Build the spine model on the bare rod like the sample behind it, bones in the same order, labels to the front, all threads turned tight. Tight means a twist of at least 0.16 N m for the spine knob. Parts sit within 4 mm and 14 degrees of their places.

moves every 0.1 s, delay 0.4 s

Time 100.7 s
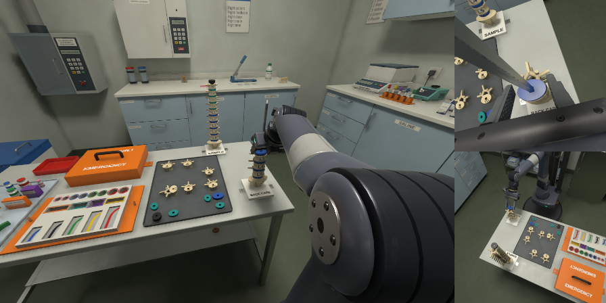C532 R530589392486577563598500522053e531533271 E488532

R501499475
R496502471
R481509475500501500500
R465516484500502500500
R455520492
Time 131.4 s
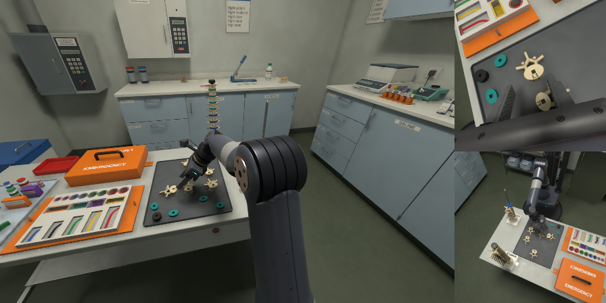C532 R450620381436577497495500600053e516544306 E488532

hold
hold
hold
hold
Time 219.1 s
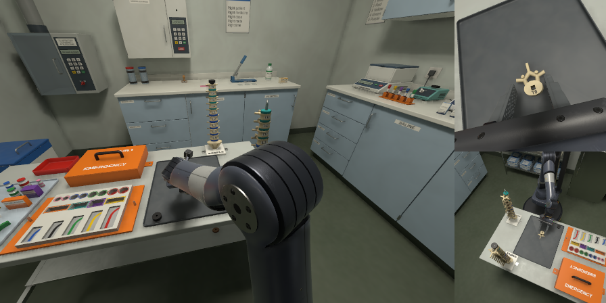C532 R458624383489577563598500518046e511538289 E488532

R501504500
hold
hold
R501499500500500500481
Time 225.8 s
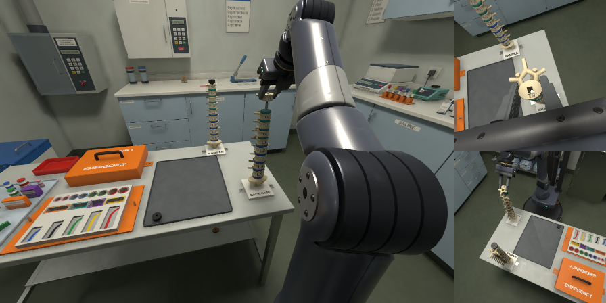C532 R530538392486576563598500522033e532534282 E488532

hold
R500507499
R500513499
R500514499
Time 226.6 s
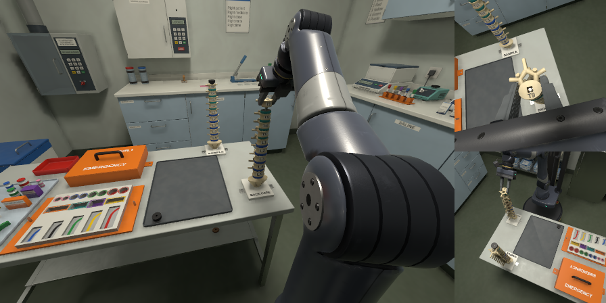C532 R530543392486576563598500522033e531534279 E488532

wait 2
R502499493
R503499485
R503500474
R499505469499500500497
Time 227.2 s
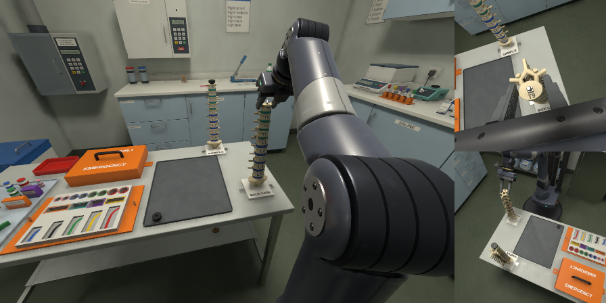C532 R530546392486576563598500522042e531533277 E488532

R488515473498501500500
R476526480496501499500
R468533483496500499500
R465535484496499499500
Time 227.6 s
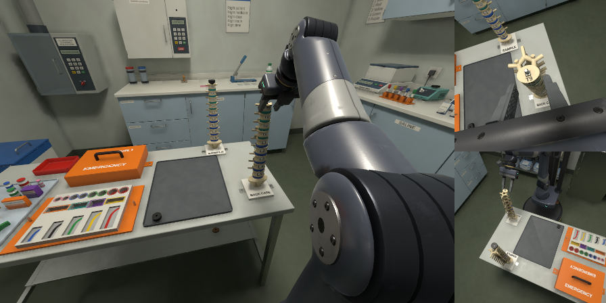C532 R531546384486576563598500522042e531533271 E488532

R465535485496500499500
R464535485495500499500
R463534485494499499500
R461534486492498499500
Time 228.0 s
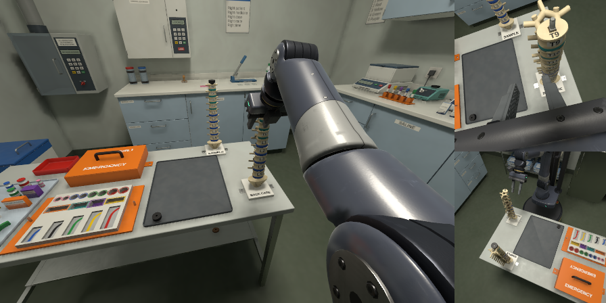C532 R520558375487579560598500521039e530533260 E488532

R461532488491496498500
R461531489491495498500
R461530489490496498500
R460530488490496498500
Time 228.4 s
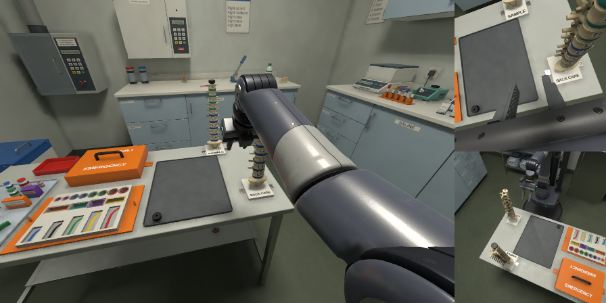C532 R504573369488584553598500522039e532533256 E488532

R459529489490495497500
R459530489490495497500
R459530490490496498500
R459530489491496497500
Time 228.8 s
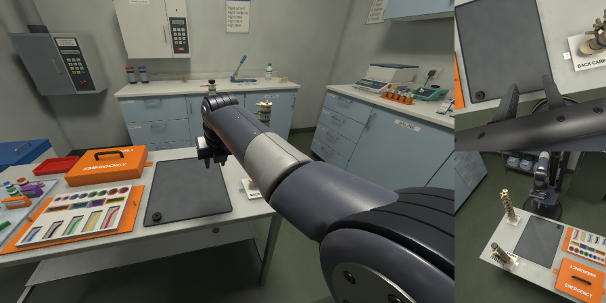C532 R486587364489591540596500528039e531533263 E488532

R460529489491495497500
R460529488491495497500
R460530488490496497500
R459530489490496497500
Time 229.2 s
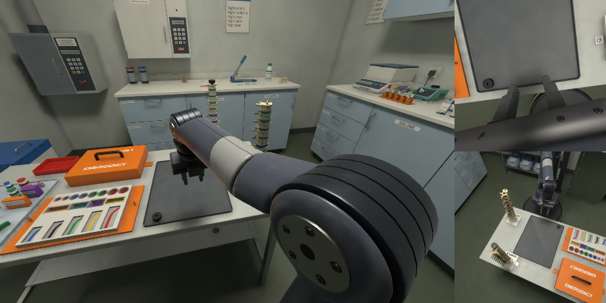C532 R468600359491596526594500534039e524533274 E488532

R461528490491496497500
R464526490492496497500
R473519492494497497500
R484512495497498498500
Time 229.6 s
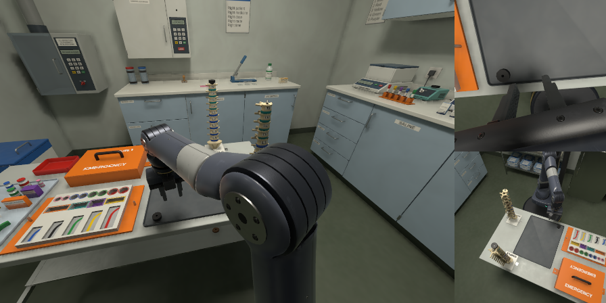C532 R450613354495599511592500540039e512537285 E488532

R493504497499499500500
hold
R501499500
hold
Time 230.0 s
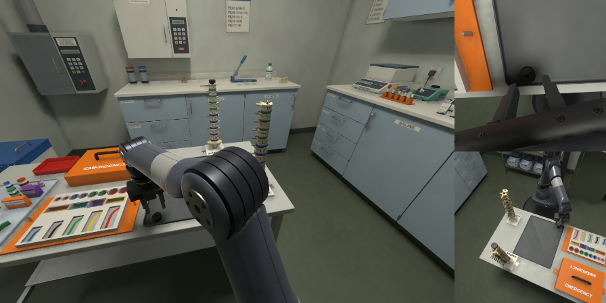C532 R436624350501600501589499545039e497544295 E488532

hold
hold
hold
R502498500
hold
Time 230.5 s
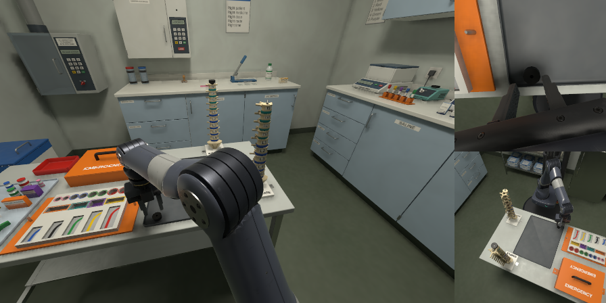C532 R436624350500600500589500545039e497544295 E488532

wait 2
R501505500500501500500
R502511500500502500500
R502517501500503500500
R502519501500504500500
R501516501
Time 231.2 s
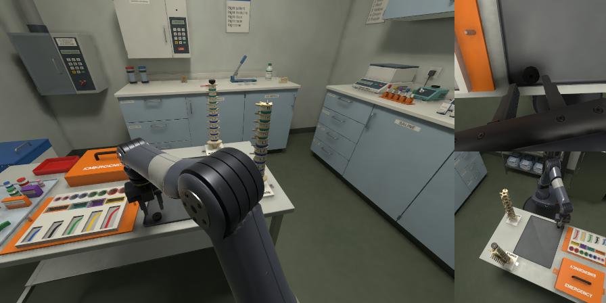C532 R436624350500600500589500545039e497544295 E488532

R501510500
R501504500
hold
hold
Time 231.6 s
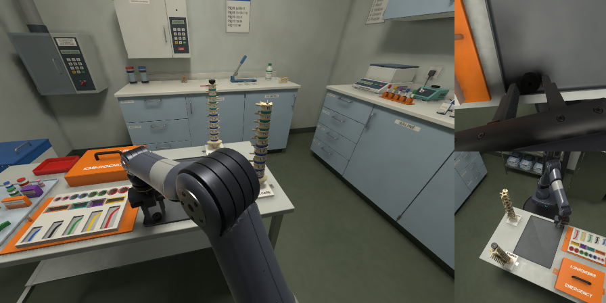C532 R436632350500600500591500541039e496545296 E488532

R501499499500500501482
hold
R501499500500500500500
hold
hold
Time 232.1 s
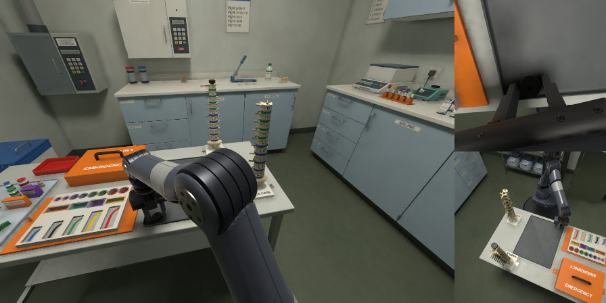C532 R436634350500600500591500541039e495546297 E488532

hold
R501498499
R501494499e500495500
R501489500e500489500
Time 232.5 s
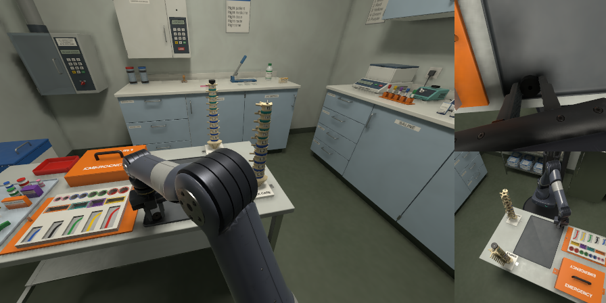C532 R436634350500600500591500541030e495546297 E488532

R501483500e500483501
R501479500e500480500
R501475500e501478500
R501472500e501478499
R501475499e501479499
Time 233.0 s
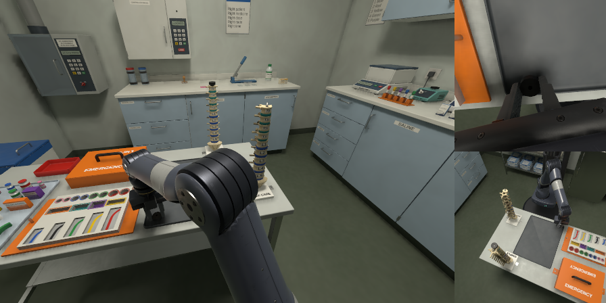C532 R438630350500600500591500541030e497542296 E488532

R501480499e500480500
R501481500e499481501
R501479500e500480501
R501479500e500480500
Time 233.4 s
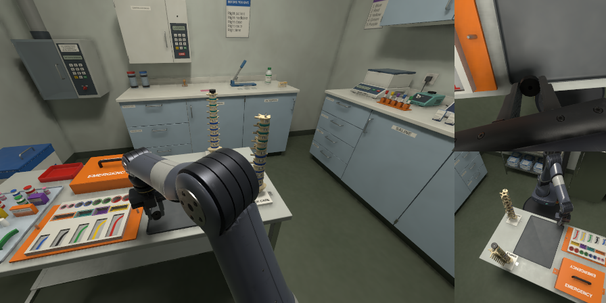C532 R438626349500600500592500540030e497541295 E488532

R501479499e500480500
R501480499e500480500
R501479499e500479500
R501479500e500479501
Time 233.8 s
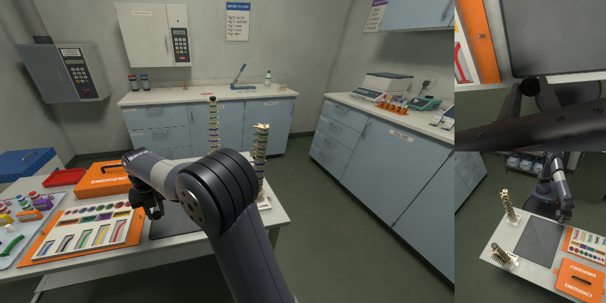C532 R435631349500600500591500541030e495545296 E488532

R501479500e500479501
R501478500e500479500
R501477500e500479500
R501479500e500480500
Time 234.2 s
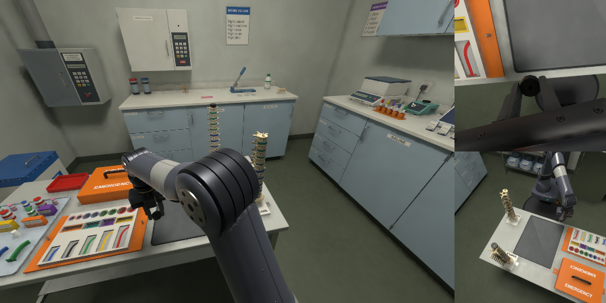C532 R436629352500600500592500540030e495542297 E488532

R501480499e500480500
R501480499e500480500
R501481500e500480501
R501485500e499481502
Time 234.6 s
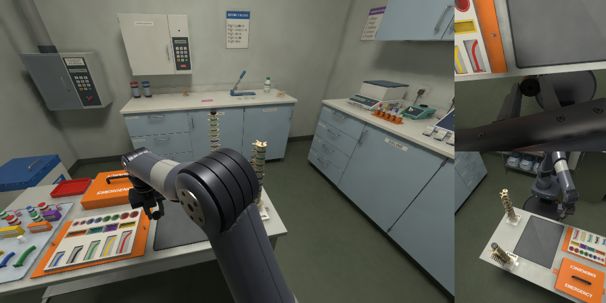C532 R432629349500600500591500540030e492544295 E488532

R501490500e499487501
hold
hold
hold
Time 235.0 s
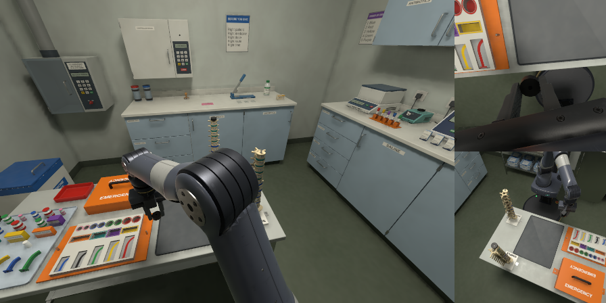C533 R437631349500600500591500541030e497545295 E488532

hold
hold
R507495501
R513490504
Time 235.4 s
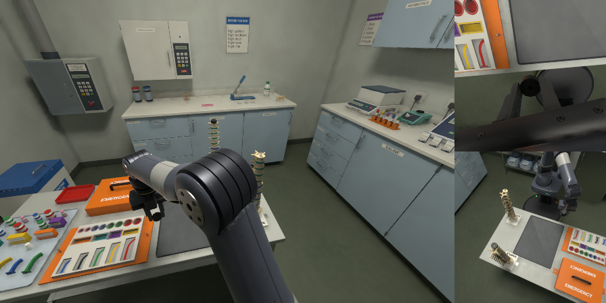C532 R435633355500600500592500540030e494545301 E488532

R523482508
R532476512
R538470515
R540469516
R541468516
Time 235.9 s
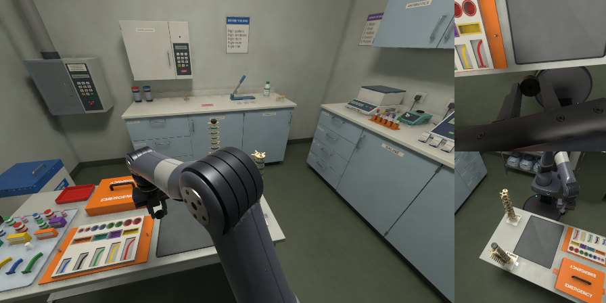C532 R439630356500600500592500540030e496544300 E488532

R541468516
R540469515
R541469516
R540469516
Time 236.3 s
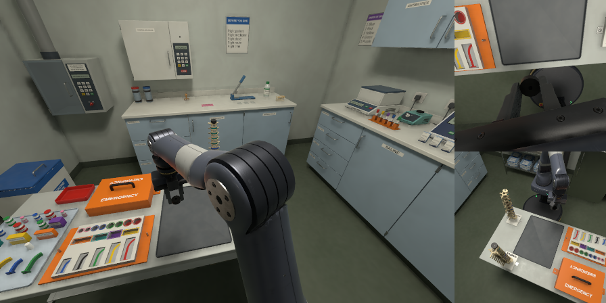C532 R455618363500600500592500540030e505540298 E488532

R541468516
R541469515
R541469516
R541470516
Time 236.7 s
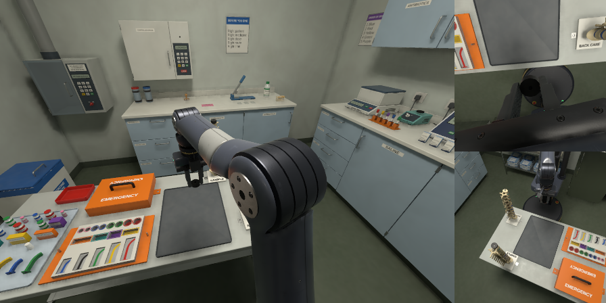C532 R472605370500600500592500540030e513538296 E488532

R542471517
R543475517
R545479518
R547482518500500500500
